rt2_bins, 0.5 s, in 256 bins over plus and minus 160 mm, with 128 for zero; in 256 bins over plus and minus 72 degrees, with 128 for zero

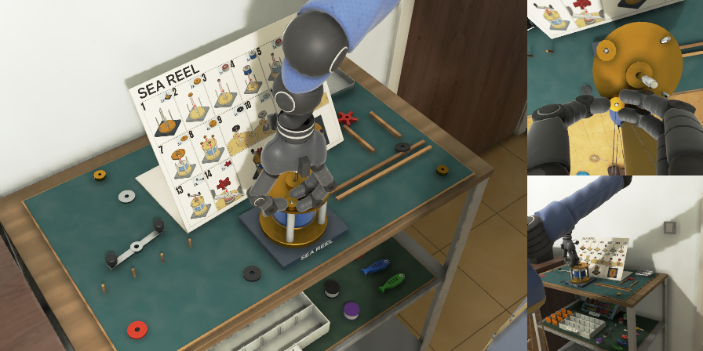R 589 -2 134, 1 0 -100, -38 -93 0, 11, tips 0 -18 157, 15 15 159, -15 15 159. Base. Camera 54 594 1039, 49 -49 -72, -70 -72 1

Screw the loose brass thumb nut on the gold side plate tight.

0 128 128 128 128 128 106 255 128 131 127 128 124 126 128 124 126 128 128 128
